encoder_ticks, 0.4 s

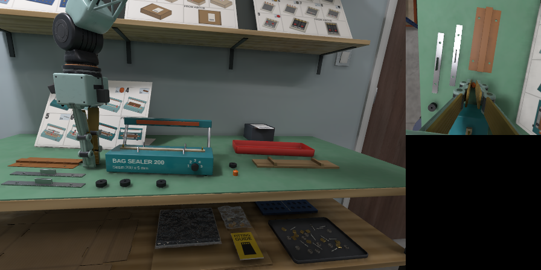R joints 32 49 83 0 48 -25, 794 -477 26, 0 0 -100, -13 -99 0, 15. Torso joints 25. Base. Camera 540 101 237, -14 -96 -23, -99 13 4
2412,2607,2990,2047,2596,1767,15,25,0,0,2048

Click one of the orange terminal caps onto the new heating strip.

2412,2601,2991,2047,2601,1767,8,25,0,0,2048
